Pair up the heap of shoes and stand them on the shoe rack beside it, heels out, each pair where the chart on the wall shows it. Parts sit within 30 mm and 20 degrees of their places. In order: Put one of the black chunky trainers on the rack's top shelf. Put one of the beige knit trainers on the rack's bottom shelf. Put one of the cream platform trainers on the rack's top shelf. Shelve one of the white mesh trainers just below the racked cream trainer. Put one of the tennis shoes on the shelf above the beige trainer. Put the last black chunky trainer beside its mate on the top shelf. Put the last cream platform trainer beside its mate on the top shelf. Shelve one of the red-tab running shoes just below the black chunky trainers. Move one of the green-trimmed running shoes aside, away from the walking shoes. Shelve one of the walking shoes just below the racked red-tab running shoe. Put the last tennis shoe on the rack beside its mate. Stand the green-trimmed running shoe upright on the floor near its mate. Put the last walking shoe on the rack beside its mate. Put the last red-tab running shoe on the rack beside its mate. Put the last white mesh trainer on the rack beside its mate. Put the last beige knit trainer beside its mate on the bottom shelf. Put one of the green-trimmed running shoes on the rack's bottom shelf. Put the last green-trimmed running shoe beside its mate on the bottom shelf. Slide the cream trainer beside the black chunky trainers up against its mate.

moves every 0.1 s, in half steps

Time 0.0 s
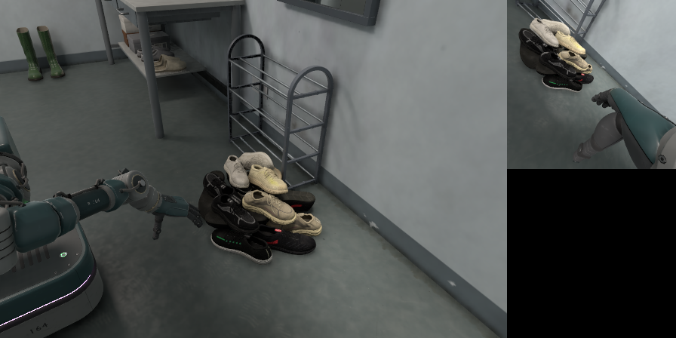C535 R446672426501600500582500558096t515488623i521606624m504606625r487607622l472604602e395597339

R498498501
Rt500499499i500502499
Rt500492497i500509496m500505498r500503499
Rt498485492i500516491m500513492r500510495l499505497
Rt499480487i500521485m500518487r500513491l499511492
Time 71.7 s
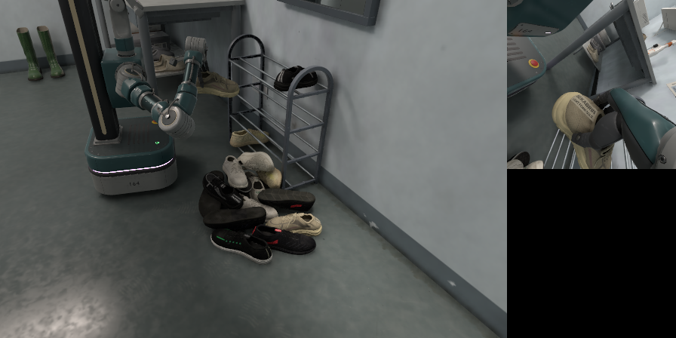C535 R443630616527593524457489590060t528511626i521590628m503581627r486575623l473570609e438636521

R469434618488472476500
R476436620487476474500
R486442619487480474500
R496448619488484476500
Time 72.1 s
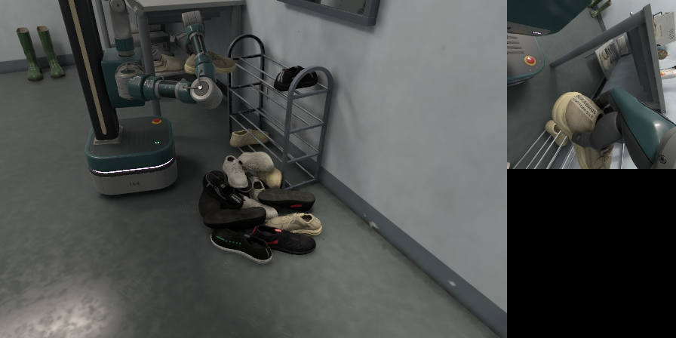C535 R439617641538590520441507581060t528511626i521590628m503581627r486575623l473570609e458620554

R512458611492488481500
R528470601494492487500
R544484583
R552494564
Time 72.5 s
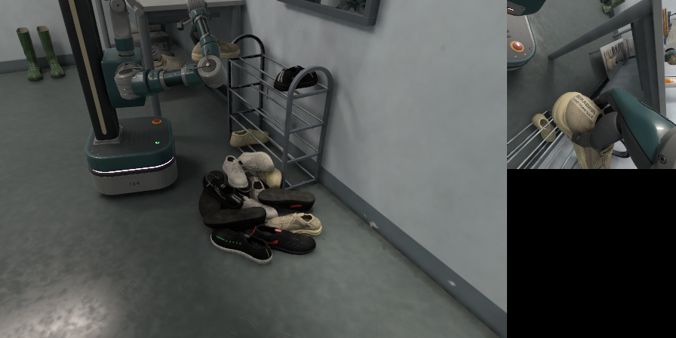C535 R445611662545588517437517576060t528511626i521590628m503581627r486575623l473570609e460610576

R540500537
R517500515
R504498502503500497500
R500498500
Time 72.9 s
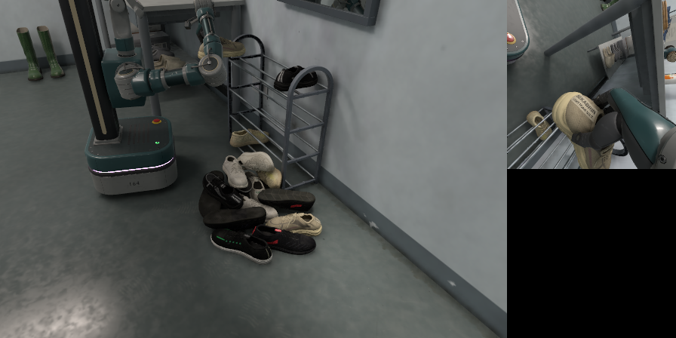C535 R450611667545588518437517576060t528511626i521590628m503581627r486575623l473570609e460611579

R500500500
R523504512
R554510528503498497500
R575518542
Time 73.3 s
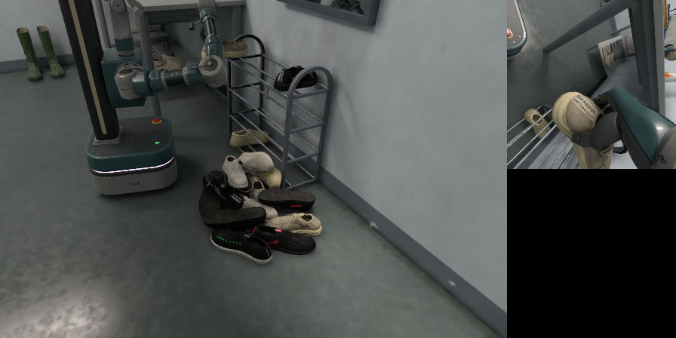C535 R456612669546587519437516576060t528511626i521590628m503581627r486575623l473570609e461612581

R579522547e501510530
R578524545500500497500e500508531
R576524544e499508537
R572522542e497506538
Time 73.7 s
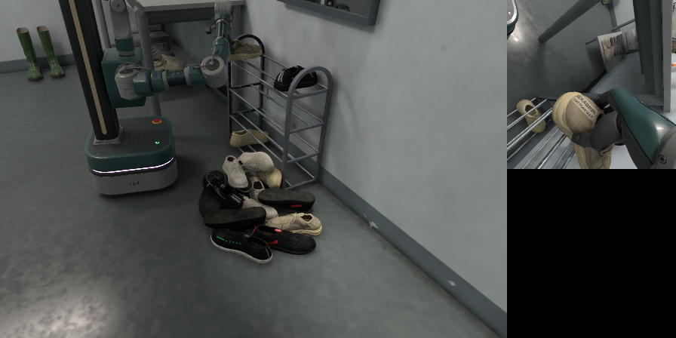C535 R473617679546587519437516576060t528511626i521590628m503581627r486575623l473570609e461615587

R570516541e496500542
R560508536e494494541
R551504531e493494539
R540502524500498497500e492492532
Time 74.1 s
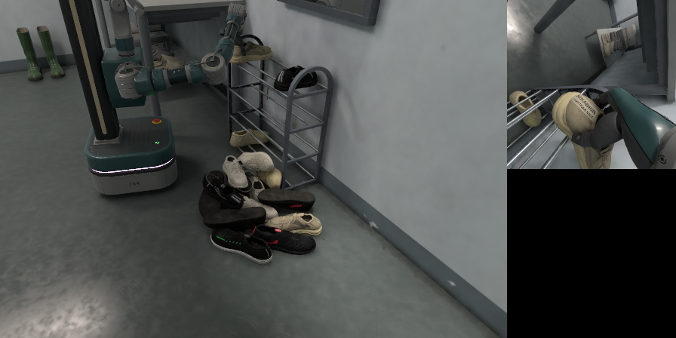C535 R486620686546587520437516576060t528511626i521590628m503581627r486575623l473570609e459614596

R531504519499500498500
R519508513498500501500
R508516507497500505500
R501514502
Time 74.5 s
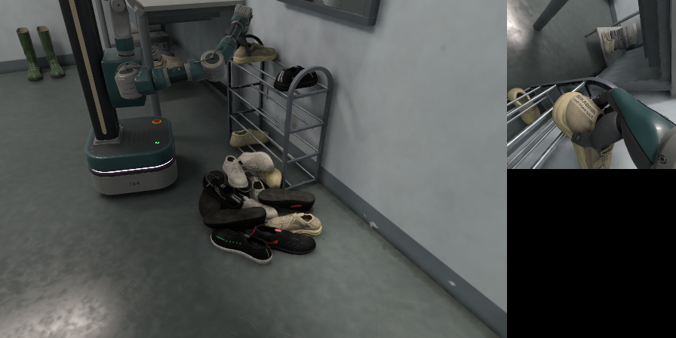C535 R491622689545587519437516576060t528511626i521590628m503581627r486575623l473570609e458613601

hold
hold
Rt491519499i500504500m500499500r500500499l500505500
Rt488486500i500502500m499518500r499518501l503506501
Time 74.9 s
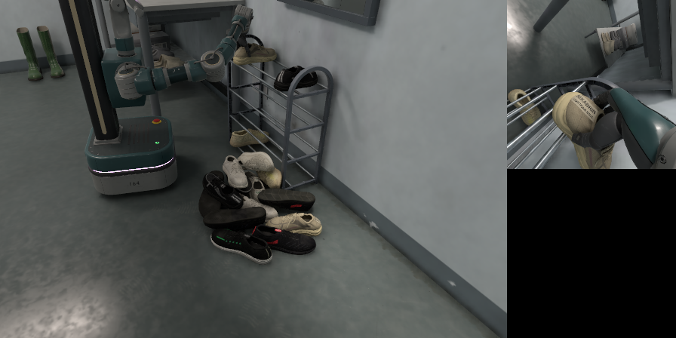C535 R491623689543588519436515576061t528511626i521591628m502582627r486575622l473571609e458614601

Rt487486500i500505499m501519500r502519500l503511500
Rt489483497m502519499r503519499l502510499
R498502501498500501500t495488497i500505499m501506499r501512498l500509499
Rt498496499m500498499r500505499l499506500
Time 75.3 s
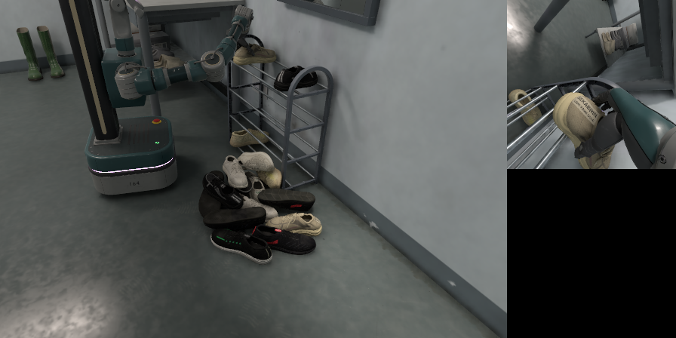C535 R491624689543589518436516575093t513491624i521598627m503602626r487600622l475585609e458614601

Rt499501500i500503499m500495499r499500500l499505500
Ri500504499r500498500l499505499
Rt499502500i500506498m501498500l499506498
Ri501507498l499506499
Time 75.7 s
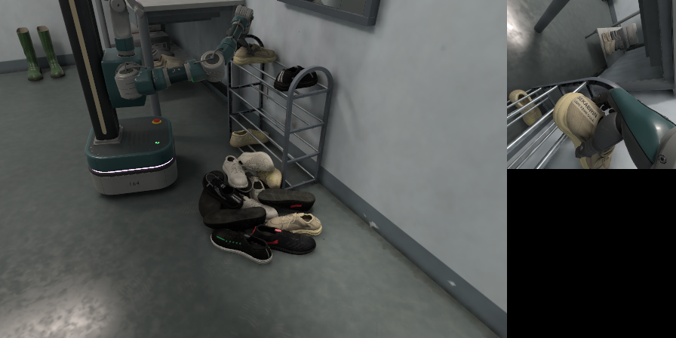C535 R491624689543589518436516575089t513494624i521601626m503598625r487598622l474591608e458614601

hold
Rl499502499
Ri500501500l499503499
hold
Ri500499500
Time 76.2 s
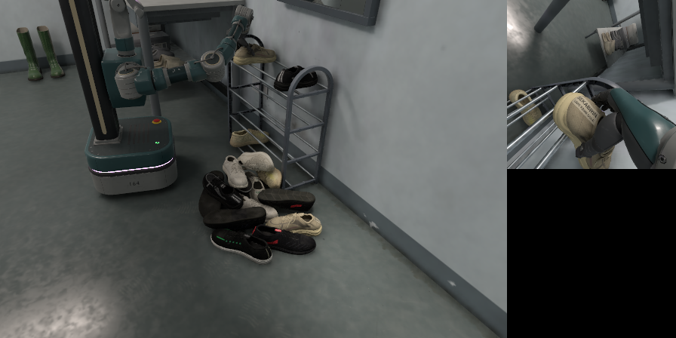C535 R491623689543589518436516575091t512495624i521604625m504597626r487598622l472598606e458614601

R498500501i500498500
Ri500497501
Ri500497501
hold
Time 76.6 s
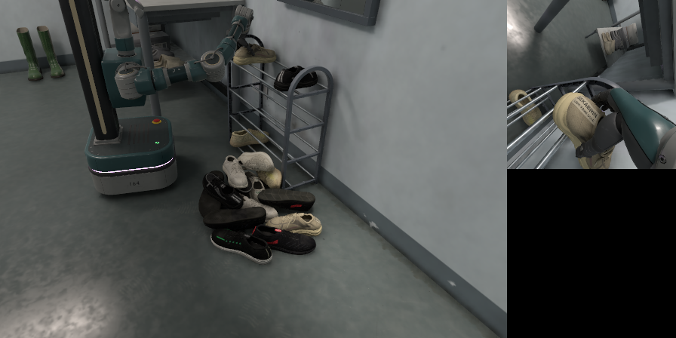C535 R491624689543589518436516575089t512495624i521601626m504597626r487598622l472598606e458614601

hold
R478482489t503494499i500504499m500508500r500508500l500506497
R458464480t503490497i500509497m500512498r500511498l500509494
R443450471r500510498
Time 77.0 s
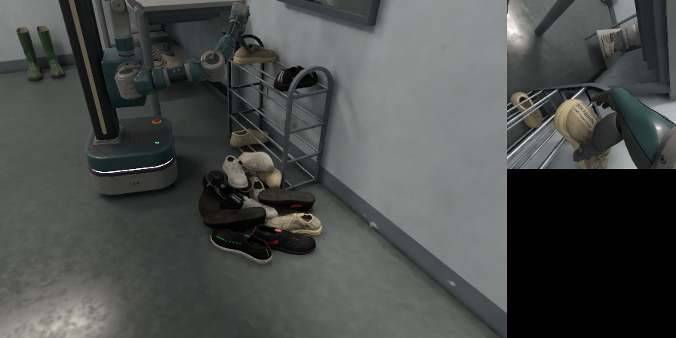C535 R486619686543588518436516575096t515488623i521606624m504606625r487607621l472603603e458613599

R439446469502502499500l500506496
R446438462508518501500l499504498
R457440450514532501500m500501500l499504498e506480434
R478470425520544502500
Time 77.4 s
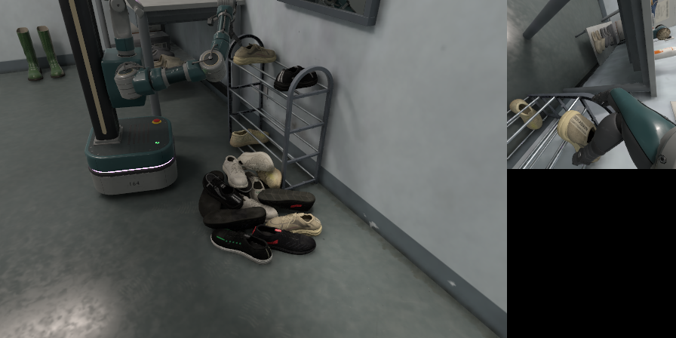C535 R475607677546587517449510585096t515485621i521607624m504609624r487610620l472607600e460609589

R496508403523548502500
R511544396523544502500
R518562398517538502500
R520572404514534501500
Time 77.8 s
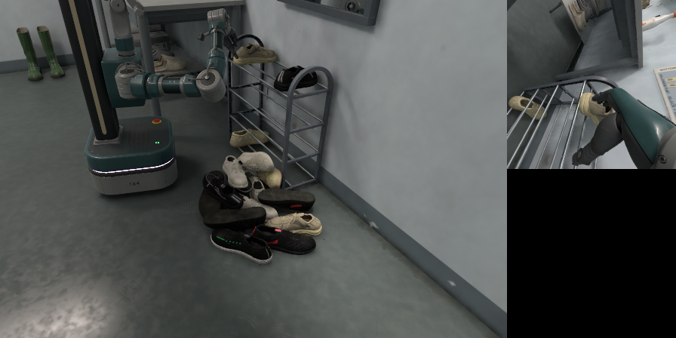C535 R477615658550585515475497597096t515485621i521607624m504610624r487610620l472607601e460620562

R523576407514530501500
R522582410511528501500i500502499e457560386
R525586413511526501500e447558393
R525588416511526501500e438558398
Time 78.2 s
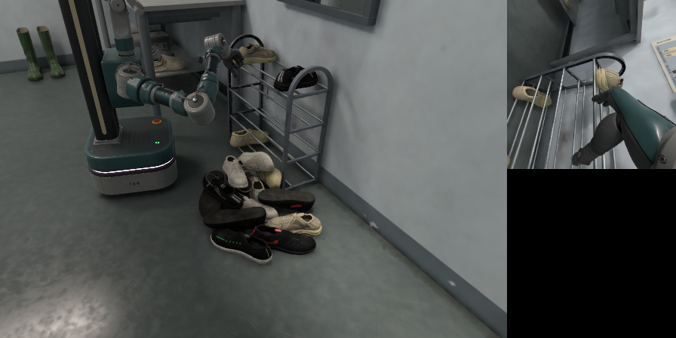C535 R482632638552584513496488599096t515485621i521606624m504610624r487610620l472607601e451633539

R526590417511526501500e430550404
R525590420510524500500
R526594425510524500500
R526596427511524501500
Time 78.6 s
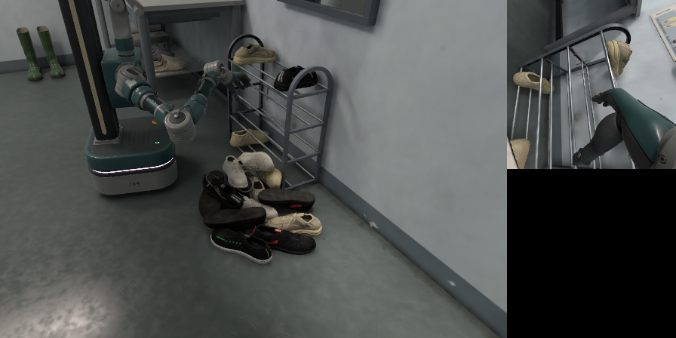C535 R489654619554583510516478596096t515485621i521606624m504610624r487610620l472607601e436642520

R526596427511524501500
R526598430511526501500
R526602433511528501500
R523602440511528501500
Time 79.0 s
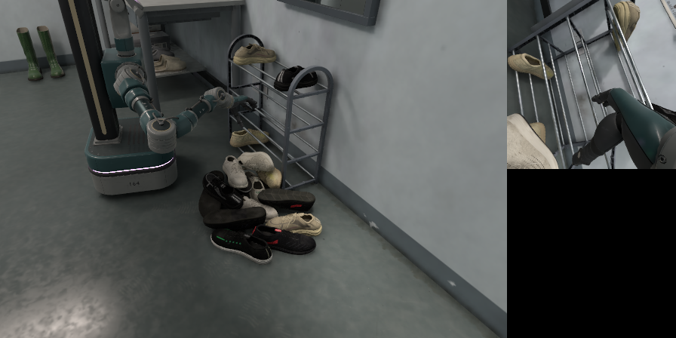C535 R494675604555583506534471589096t515485621i521606624m504610624r487610620l472607601e421645510

R523600446510526500500
R520596455512526498500
R519592464513528500500
R515584475511528501500
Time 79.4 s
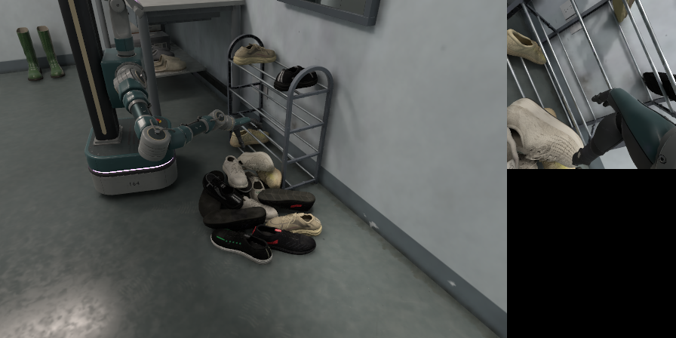C535 R499695595555583503551463578096t515485621i521606624m504610624r487610620l472607601e414652508

R512572483510526500500e482556512
R505542491506516498500
R502514496502506499500
hold
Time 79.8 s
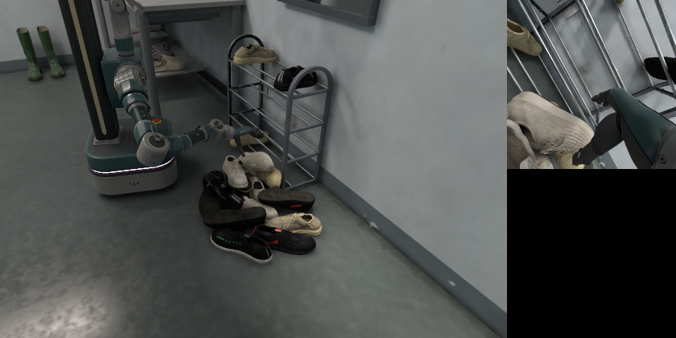C535 R500703593556583501558460571096t515485621i521606624m504610624r487610620l472607601e412659510

hold
hold
R500498503
R500496503
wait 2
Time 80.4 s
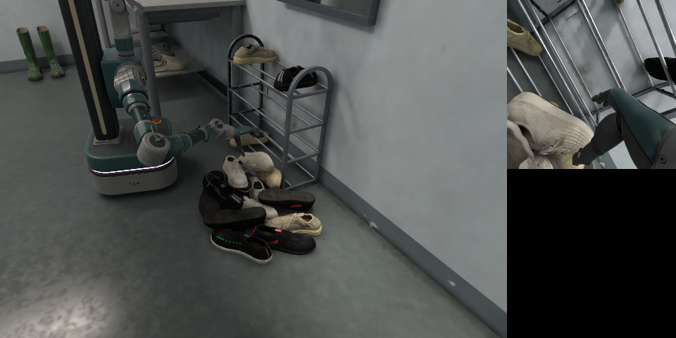C535 R500703594556583501558460571096t515485621i521606624m504610624r487610620l472607601e412660510

hold
R501528502496502498500
R504556505493504495500
R504564505495504497500
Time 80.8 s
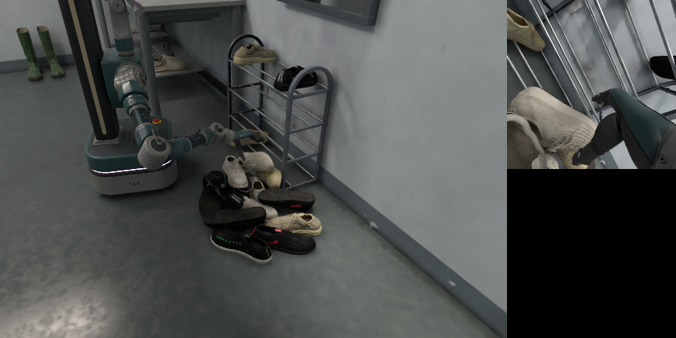C535 R501708594557582498558461572096t515485621i521606624m504610624r487610620l472607601e411664512

R504548502496502498500
R503536500496502498500
R503532500
R506526501
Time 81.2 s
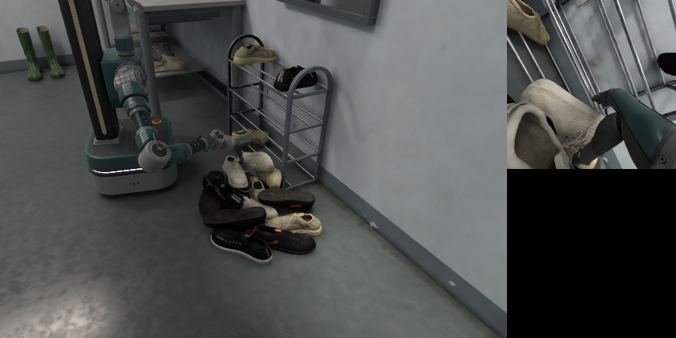C535 R502718594558582495559462572096t515485621i521606624m504610624r487610620l472607601e410671515

R506524501
R503524500
R504524502
R506522501
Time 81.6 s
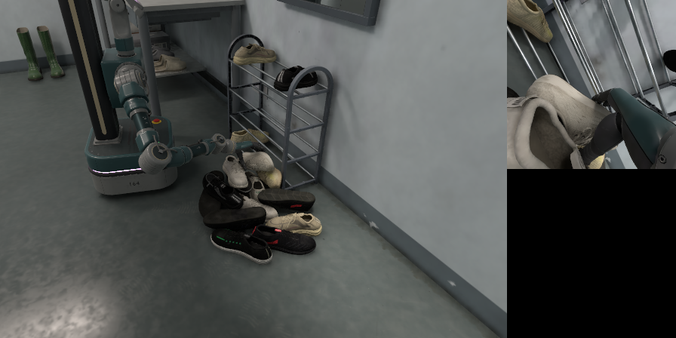C535 R503723594558582496559462572096t515485621i521607624m504610624r487610620l472607601e410674517

R507520499i500504498
R504516499i500503498
Ri500502498
Ri501502498
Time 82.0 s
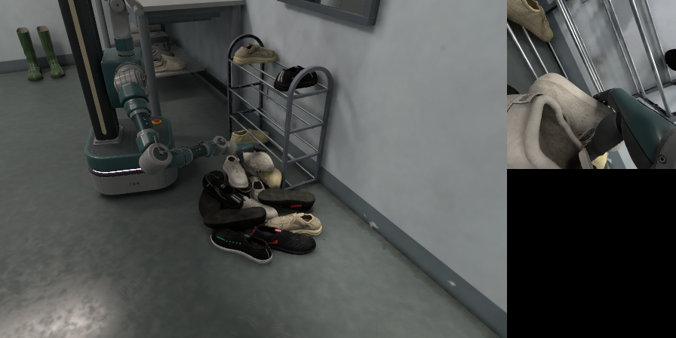C535 R504725594558581496558461572096t515485621i520610622m504610624r487610620l472607601e409676518

Ri501501498
Rt502515503i501501500m500492502r500493502l500496503
R499502498t504528505i501500500m500481502r500484503l500487507
Rt504527503i500488503m500481501r499481503l497484508
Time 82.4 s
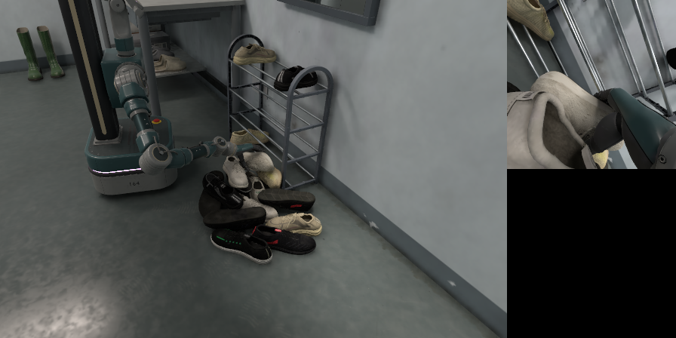C535 R504726594558581496559462572090t519499625i522612621m504596626r487598622l471601604e409676519

Rt503522501i500486505m500482500r500481502l496483507
Rt500524501i500488504m500484500r500481500l496483506
Rt499530501m500483499r501482499l497482505
Rt498536500m500482497r501482498l498483504
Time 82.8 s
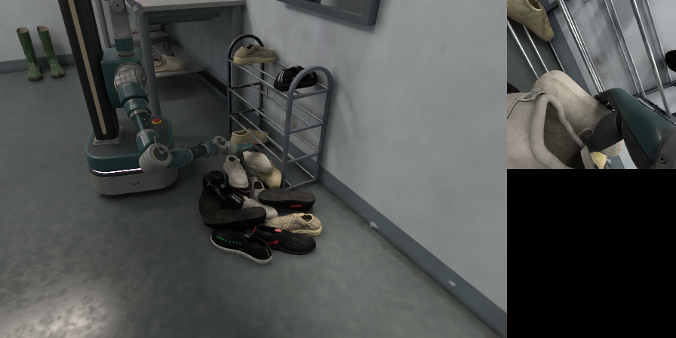C535 R504725594559581496558462572083t523496625i520603625m503587626r486584624l468589610e409676519

Rt497541499m500482496r502482498l500484503
Rt494541499r502482497l503486502
Rt492542499i502495502m501483497r503483497l504489501
hold
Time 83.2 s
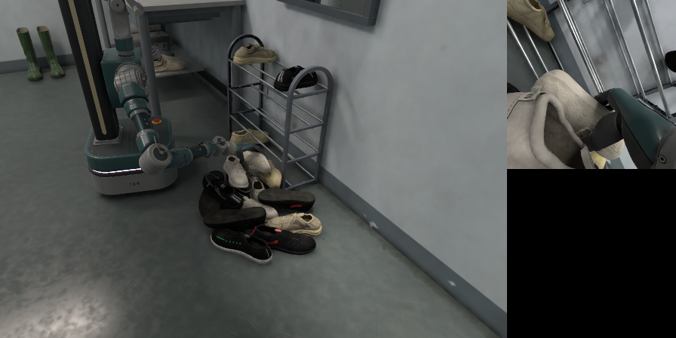C535 R504725594559581496557462572083t526496625i520603625m503585626r486582623l469584610e409676519

hold
hold
R500476497
R502448496
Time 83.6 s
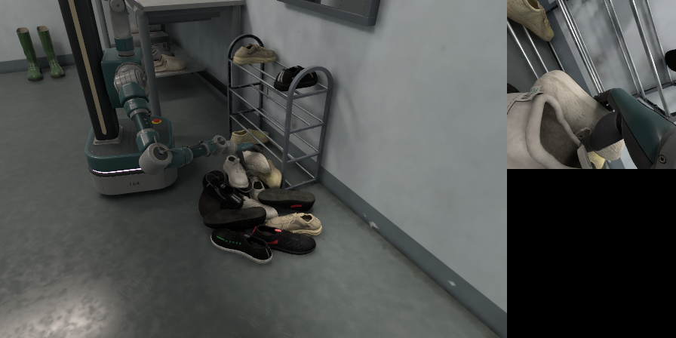C535 R504724594558581495558462572083t527495625i521603625m503584626r487581623l470583610e409675518

R502424499
R500418500
R501410502
R503410500
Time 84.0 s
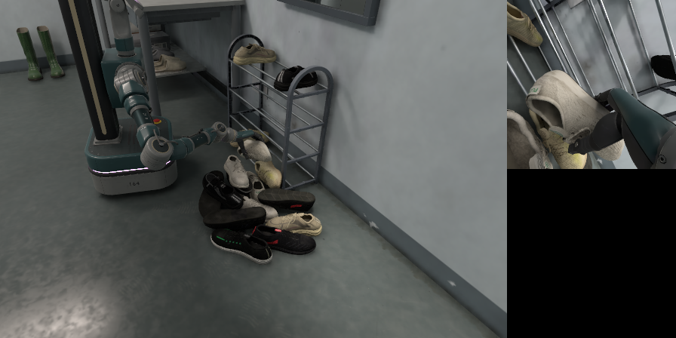C535 R504706594558582495559462572083t527495625i520603625m503583626r487580623l470582610e413666513

R501440502e513464487
Re506484495
hold
R500498500
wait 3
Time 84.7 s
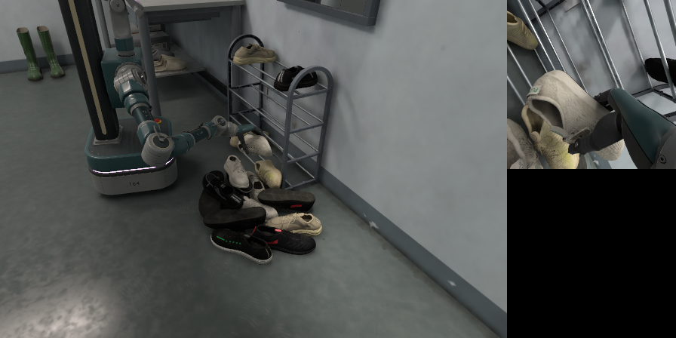C535 R504701594558582495559462572083t527495625i520603625m503583626r487580623l470582610e415661512

hold
R499498498
hold
R500496500
hold
R486486501502504506500
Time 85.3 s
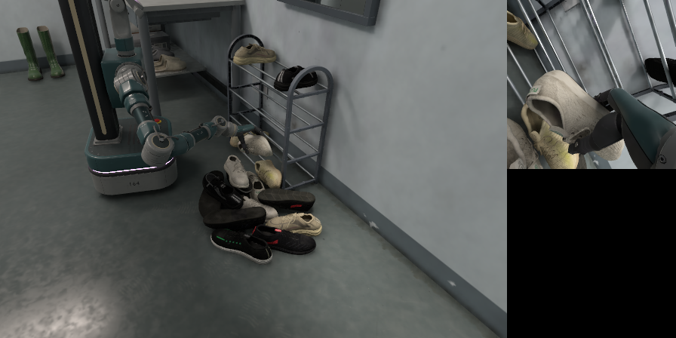C535 R504701594558582495559462572083t527495625i520603625m503583626r487580623l470582610e415661512

R459470500505512516500
R432456493507518525500
R416458475508522532500
R407466455509524534500
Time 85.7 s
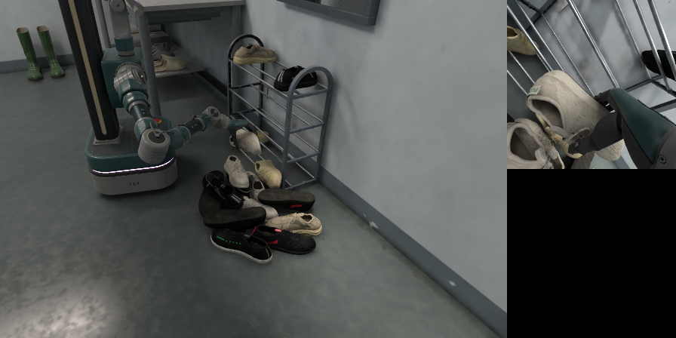C535 R494695593546589494570468564083t527495625i520603625m503583626r487580623l470582610e412654507

R400474437509524534500
R400482424508522532500
R402490414507520531500
R405498407507520531500e423314488
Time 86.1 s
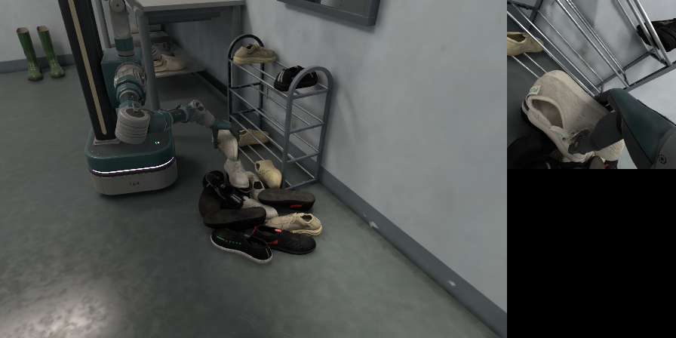C535 R470691577521598495586484548083t527495625i520603625m503583626r487580623l470582610e400625498

R408502402507518531500e418328510
R413506398507518528500e416352524
R414512397507518528500e425372535
R416514396506518526500e440392543
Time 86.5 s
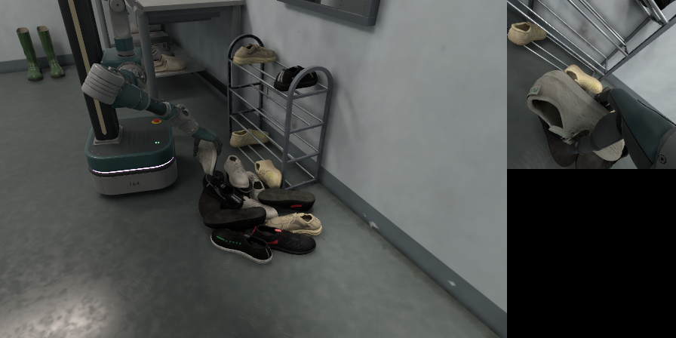C535 R451693557501600499593500536083t527495625i520603625m503583626r487580623l470582610e383593502

R419516393506518526500e462404549
R420520392506518526500e493418549
R423524390507518525500
R425528391506516523500
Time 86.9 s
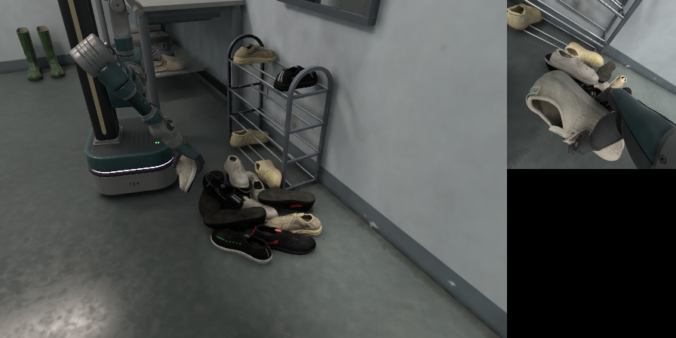C535 R434697535484599505596515524083t527495625i520603625m503583626r487580623l470582610e380576511

R426530390505516525500e557476526
R429532390506516526500e567498513
R431534389506518526500
R433538389506518526500
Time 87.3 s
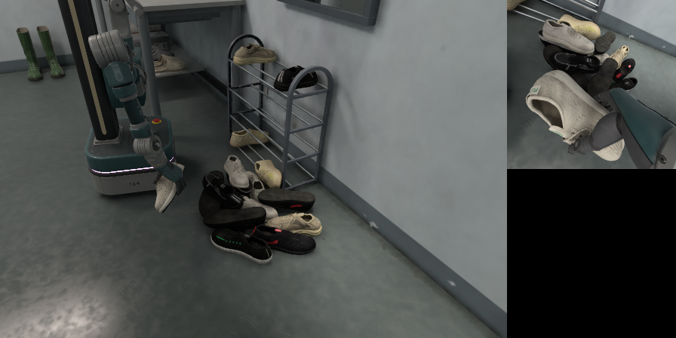C535 R420703515470595511595529515083t527495625i520603625m503584626r487580623l470582610e392575514

R438542391507518528500
R442546390505520529500
R443552389507520531500
R450556391507522531500
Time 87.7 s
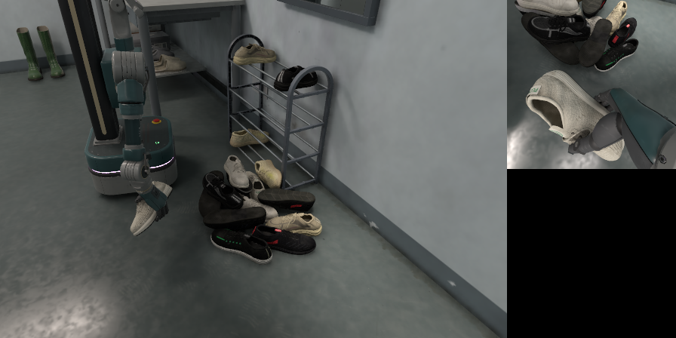C535 R406713489452584523587549503083t527495625i520603625m503584626r487581623l470582610e405589509

R461564395508522532500
R474568405506522533500
R489572419506522533500
R499572439505522529500
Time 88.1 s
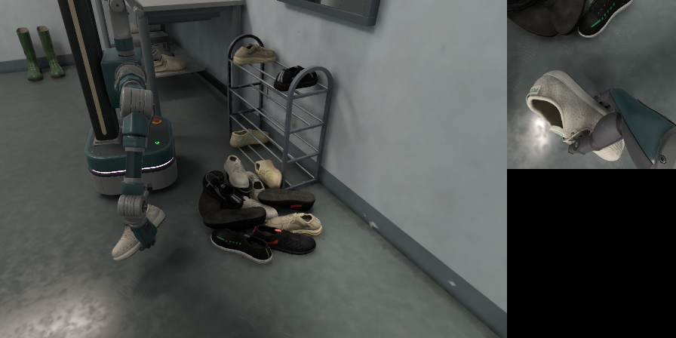C535 R400727470438569538573569495083t527495625i520603625m503584626r487581623l470582610e406616501

R507570461503518523500
R508566478500512516500
R508562491
R506556501498500501500
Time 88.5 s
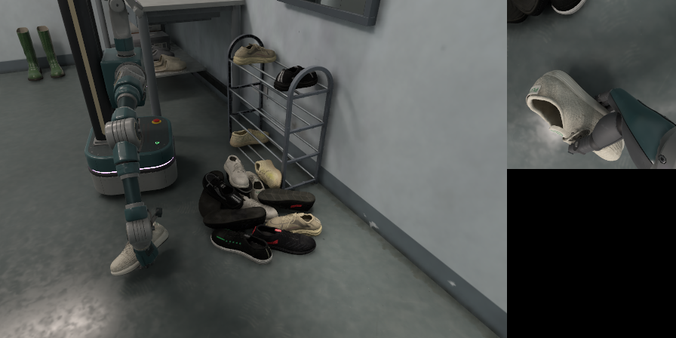C535 R400742464434560546563577490083t527495625i520603625m503584626r487581623l470582610e393639497

R505546503
R503532503
R501514502
hold
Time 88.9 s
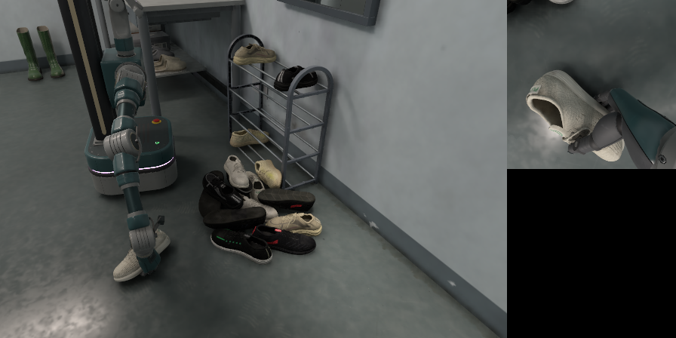C535 R401749464434560545562577489083t528495625i520603625m503583626r487580623l470581610e391649499

Rl502493501
Rl503491501
Rt498489497i500499500m500499500r500500501l499500500
Rt497478491i500499500m500500501r500501500
Rt496472487i500501500m500501500r500500499
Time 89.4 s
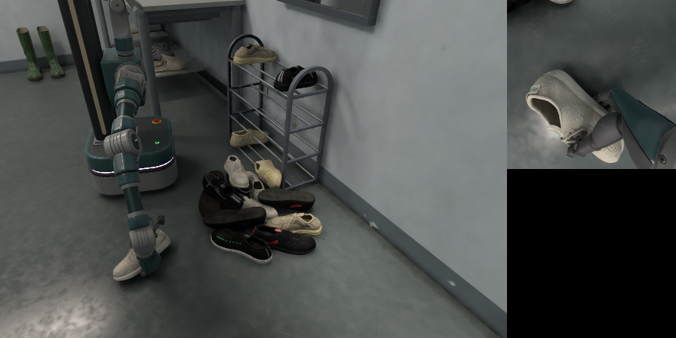C535 R401749464434560545563577490091t526486622i520601625m503583627r487580624l469581611e391649499

R500498503t498481491m500500499r500500499l500501500
Rt500498499m500499499l501500500
Rt501507504m500499500
Rt501506503
